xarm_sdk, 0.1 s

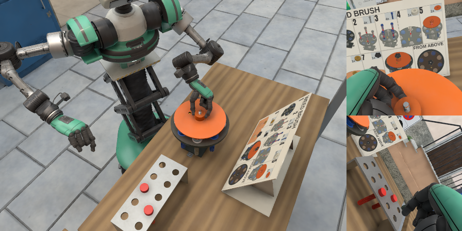R 475 -397 252, 48 -7 -87, 68 66 32, 27, tips 15 18 124, 15 76 125, 7 44 74, -10 40 66, -21 39 60. L 539 48 196, 27 -36 -89, -79 -61 1, 21, tips 15 -22 125, 15 -71 125, 6 -45 62, -10 -43 56, -22 -42 50. Base. Camera 1066 -374 966, -57 32 -76, 54 84 -5
right.set_servo_cartesian([475.4, -397.2, 252.0, 160.0, 21.7, 126.6])
right.set_gripper_position(236)
right.move_thumb(15.3, 18.0, 124.2)
right.move_index(15.2, 75.5, 125.2)
right.move_middle(6.6, 43.7, 73.7)
right.move_ring(-9.6, 40.1, 66.0)
right.move_little(-21.0, 38.7, 60.0)
left.set_servo_cartesian([539.2, 47.6, 195.7, 179.2, -26.6, -51.9])
left.set_gripper_position(184)
left.move_thumb(14.9, -22.4, 124.5)
left.move_index(15.5, -71.4, 125.3)
left.move_middle(6.3, -44.8, 62.4)
left.move_ring(-9.9, -43.3, 55.6)
left.move_little(-21.9, -42.0, 50.5)
base.move(0.0, 0.0, 0.0)

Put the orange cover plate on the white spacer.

right.set_servo_cartesian([474.8, -397.2, 252.3, 159.9, 21.7, 126.6])
right.set_gripper_position(238)
right.move_thumb(15.1, 17.8, 124.2)
right.move_index(15.2, 76.0, 125.2)
right.move_middle(6.7, 43.5, 73.2)
right.move_ring(-9.7, 40.1, 65.8)
right.move_little(-20.7, 38.6, 60.1)
left.set_servo_cartesian([538.5, 47.7, 185.3, 179.2, -26.7, -51.9])
left.set_gripper_position(48)
left.move_thumb(17.2, -39.2, 120.6)
left.move_index(16.8, -55.2, 121.3)
left.move_ring(-10.2, -42.6, 55.8)
left.move_little(-21.4, -41.5, 50.9)
